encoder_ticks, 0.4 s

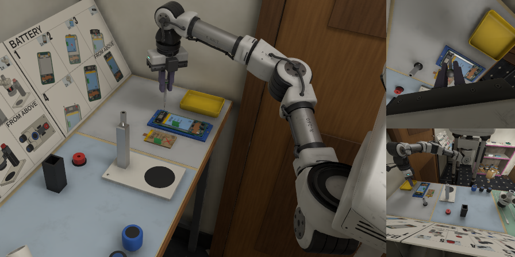R joints 60 109 -90 64 -73 99 40, 794 -281 972, 0 0 -100, -58 -82 0, 14. Torso joints 530. Base. Camera 281 562 1577, 34 -72 -61, -86 -50 10
2734,3294,1028,2775,1220,3172,2504,14,530,0,0,2048

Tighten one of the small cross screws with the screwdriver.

2736,3269,1068,2778,1183,3194,1908,0,530,0,0,2048
